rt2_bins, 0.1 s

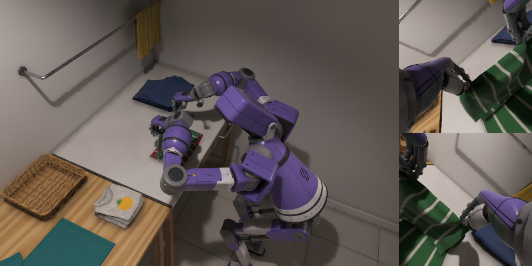R 579 -103 968, 24 0 -97, 96 16 24, 0, tips 13 45 122, 22 53 125, 2 54 126, -13 47 122. L 579 88 968, 24 0 -97, -96 16 -23, 0, tips 20 -52 120, 26 -62 127, 5 -48 122, -13 -50 122. Base. Camera -20 1036 2032, 27 -67 -69, -90 -42 5

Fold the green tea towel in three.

0 133 128 130 129 123 128 255 128 128 128 128 128 128 128 128 128 128 128 128 133 128 130 128 124 128 255 128 128 128 128 128 128 128 128 128 128 128 128 128 128 128
